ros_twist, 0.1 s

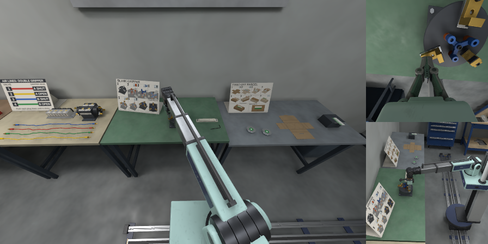R 768 269 116, 0 0 -100, 15 -99 0, 0. Base. Head -1 47. Camera 34 169 821, 68 -1 -73, -2 -100 0

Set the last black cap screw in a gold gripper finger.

twist: {linear: {x: -0.002, y: 0.009, z: 0.005}, angular: {x: 0.04, y: -0.01, z: 0.00}}
gripper: {position: 0.000}
cmd_vel: {linear: {x: 0.000, y: 0.000}, angular: {z: 0.00}}
head: {pan: 0.00, tilt: 0.00}
